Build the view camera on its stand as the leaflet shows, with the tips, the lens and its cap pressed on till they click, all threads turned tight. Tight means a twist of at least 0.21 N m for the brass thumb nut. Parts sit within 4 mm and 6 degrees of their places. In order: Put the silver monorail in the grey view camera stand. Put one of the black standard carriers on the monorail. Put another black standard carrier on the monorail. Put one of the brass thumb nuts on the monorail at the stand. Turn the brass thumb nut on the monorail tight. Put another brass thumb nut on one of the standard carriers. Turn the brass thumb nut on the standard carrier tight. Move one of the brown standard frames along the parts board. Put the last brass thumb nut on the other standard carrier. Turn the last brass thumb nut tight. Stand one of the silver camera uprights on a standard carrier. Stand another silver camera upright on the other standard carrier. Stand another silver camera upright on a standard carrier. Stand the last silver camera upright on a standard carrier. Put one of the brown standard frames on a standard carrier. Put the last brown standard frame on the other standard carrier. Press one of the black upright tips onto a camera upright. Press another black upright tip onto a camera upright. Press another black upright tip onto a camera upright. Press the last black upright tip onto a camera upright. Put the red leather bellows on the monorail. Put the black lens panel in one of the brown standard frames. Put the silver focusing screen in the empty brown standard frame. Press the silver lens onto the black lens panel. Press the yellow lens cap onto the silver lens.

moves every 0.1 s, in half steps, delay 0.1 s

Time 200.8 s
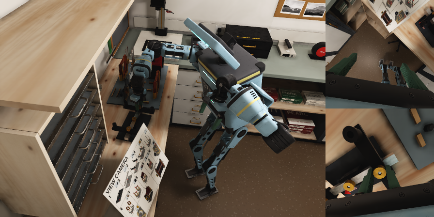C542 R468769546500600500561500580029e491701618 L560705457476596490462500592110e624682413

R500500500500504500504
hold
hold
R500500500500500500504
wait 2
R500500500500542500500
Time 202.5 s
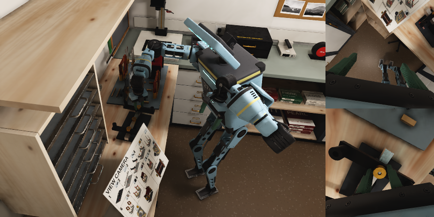C542 R468769546500600499587500550039e491700618 L560705457476596490462500592110e624682413

hold
R501490498
R501472498
R501458512502502501500
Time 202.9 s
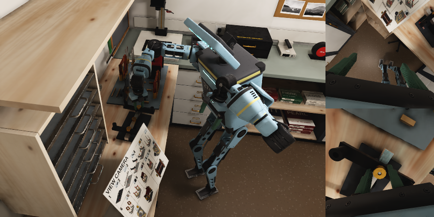C542 R468767546500600500587500549039e491699619 L560705457476596490462500592110e624682413

R501454536507504503500
R503460563512506503500
R503468587512508503500e516474562
R503474605512506503500e522478578
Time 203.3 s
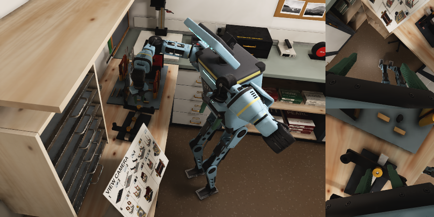C542 R468758556498600505589499546039e493694628 L560705457476596490462500592110e624682413

R505478610510506502500e528486585
R506484608510506502500e531498586
R504482607507504503500e537500584
R504486607507504503500e542502582
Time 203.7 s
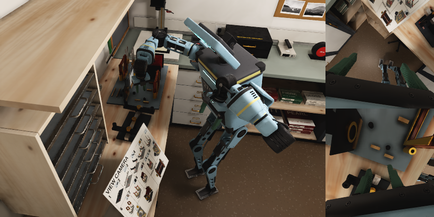C542 R469754577496599512591499542039e498692642 L560705457476596490462500592110e624682413

R505484605508504501500e546502578
R504486598506504501500
R504492583506502501500
R503494556504502502500
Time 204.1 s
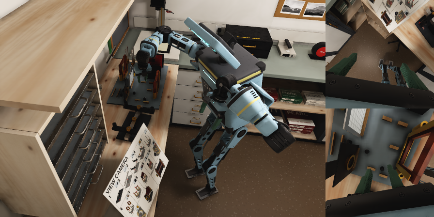C542 R470751600495599516592498540039e508693659 L560705457476596490462500592110e624682413

R502496525
hold
hold
hold
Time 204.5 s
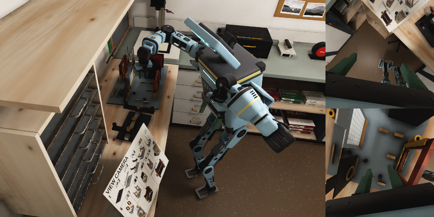C542 R471750607494598518592499539039e512694664 L560705457476596490462500592110e624682413

hold
B501500499
B506502489
B515506472
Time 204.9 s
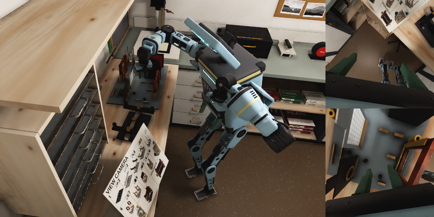C542 R471750608494598518593499538039e512694665 L558705457475596490463500593110e622682412

B523509456
B527510450
B525510455
B517507469
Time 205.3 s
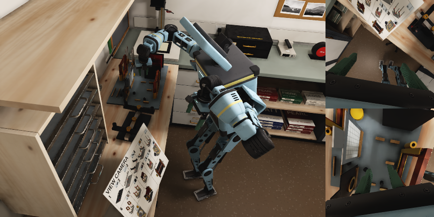C542 R470750618497598519597498525039e520694669 L536706456475597494476500597110e594682404

hold
hold
hold
hold
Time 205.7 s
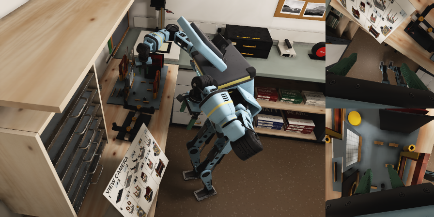C542 R472750620497598519597499523039e521694670 L534705457474596494478500598110e589682403

R496502499
hold
hold
hold
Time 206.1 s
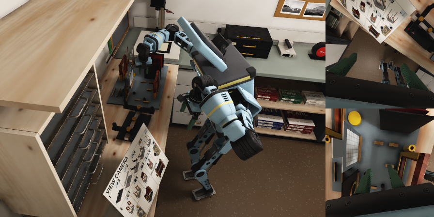C542 R471750620497598519597498523039e521694670 L533705457474596494478500598110e589682403

hold
hold
R489494528502500501489
R479488559502502501500
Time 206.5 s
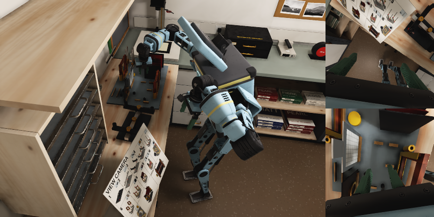C542 R470750622497598519597498523032e522695670 L533705457474596494478500598110e589682403

R469484579502502501500
R464482592504502501500
R462482598506502502500
R462482600506502502500
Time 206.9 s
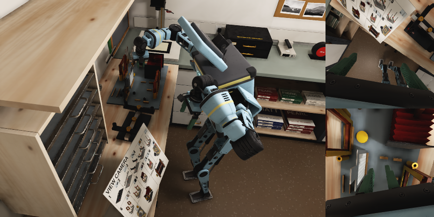C542 R463746642497598521598498521028e527697674 L533705457474596494478500598110e589682403

R462482600506504502500e511496507
R462482600506504502500e507492504
R460482599507502504500
R462484600508502502500
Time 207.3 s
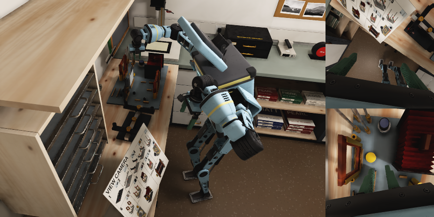C542 R456743661497597525598498519028e529696675 L533705457474596494478500598110e589682403

R462484600508504502500
R460486599509504504500
R461488593511504505500
R466492584512506503500e476492481
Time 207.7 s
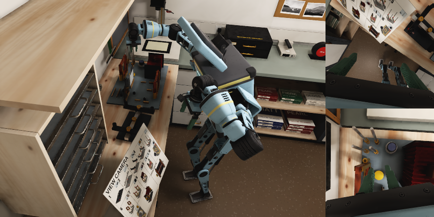C542 R448740683496595530599499516028e527696674 L533705457474596494478500598110e589682403

R472500567512506503500e478492482
R479506550509504504500e485496488
R487504526
hold
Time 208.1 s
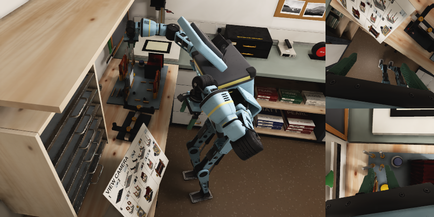C542 R443740697495593536599500512028e522694671 L533705457474596494478500598110e589682403

R499500498502500501500
R501500498
hold
R500504500
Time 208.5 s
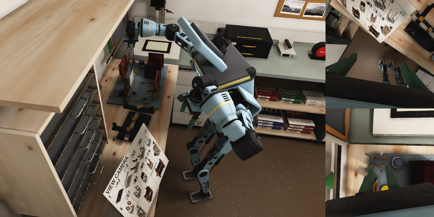C542 R443740697495593537599500512028e522694670 L533705457474596494478500598110e589682403

R499526502
R499550502
R500566500498500499500
R500570500
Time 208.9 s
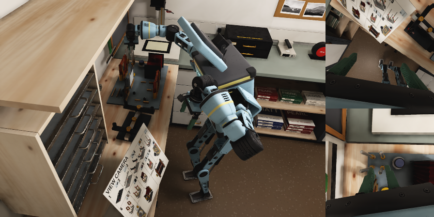C542 R443749697495593537599500512028e522698671 L533705457474596494478500598110e589682403

R500564500
R500554500
R500544500
R500534500
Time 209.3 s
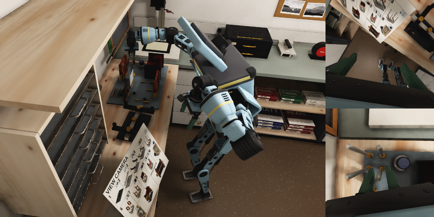C542 R443761697496593537599500512028e522701671 L533705457474596494478500598110e589682403

R500518500
hold
hold
R500500500500500500493
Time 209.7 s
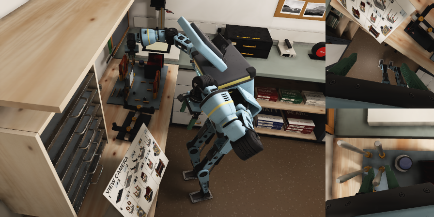C542 R443764697495593536599500512028e521702671 L533705457474596494478500598110e589682403

hold
R500500500500500500493
hold
R500500500500500500495
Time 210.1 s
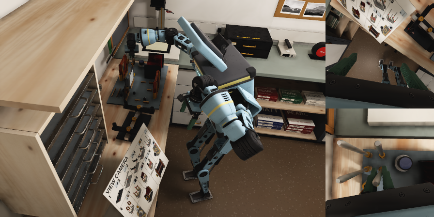C542 R443764697495593536599500512014e521702671 L533705457474596494478500598110e589682403

hold
R500500500500500500497
hold
R500496500
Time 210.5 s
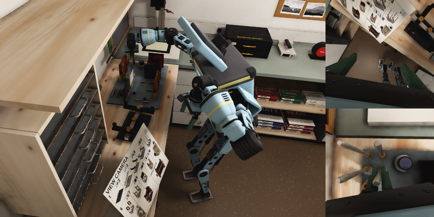C542 R443764697495593536599500512009e521702671 L533705457474596494478500598110e589682403

R500480500500500500497
R500462500
R501442498e504476501
R501428498e504470499
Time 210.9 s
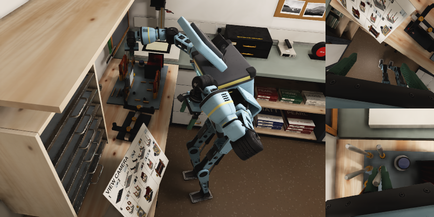C542 R443756697495593536599500512009e522700671 L533705457474596494478500598110e589682403

R500410500
R500400500
R499398489501496498500
R498404475499492498500
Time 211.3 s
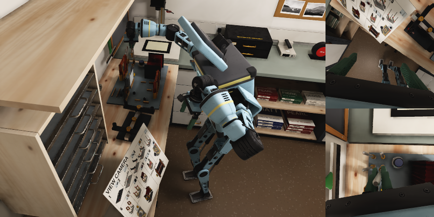C542 R443736696495593536599500513009e522693670 L533705457474596494478500598110e589682403

R498424444497482497500
R497448415493474494500e498474493
R495466400494468492500
R494474395494466492500
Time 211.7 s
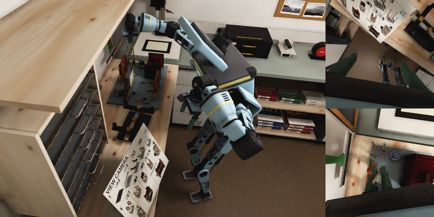C542 R442723680492595531595497531009e521688668 L533705457474596494478500598110e589682403

R494480395491464494500
R496484396491464496500
R497486394493466496500e488484484
R495488391495466497500
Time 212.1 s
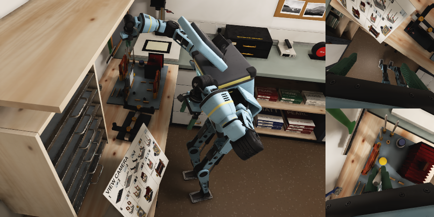C542 R441719656488597523583497556009e518686665 L533705457474596494478500598110e589682403

R496488389495468497500
R495490391495468497500
R495494391495468497500
R495494391494470498500e476482465
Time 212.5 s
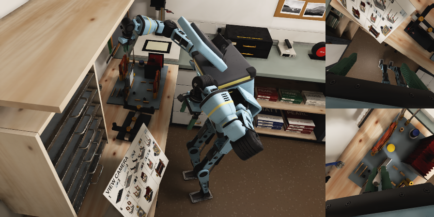C542 R440717632485597517566497575009e513683659 L533705457474596494478500598110e589682403

R495494391494472498500
R496492389496470501500
R496496389496470501500
R495496391496472501500
